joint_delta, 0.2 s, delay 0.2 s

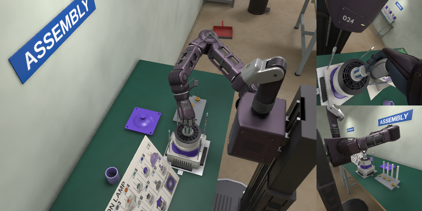R joints 108 42 -97 126 133 -61 -53, 299 -22 242, -1 0 -100, -60 80 0, 0, tips 14 39 100, 19 46 103, 5 47 102, -8 34 55, -18 33 49. Torso joints 646. Base. Camera 169 662 1124, 24 -62 -74, -95 -32 -3

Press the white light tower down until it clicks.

R496501498502495502499512t499488504i501505502m500505503r500501500l500501500 B500500500
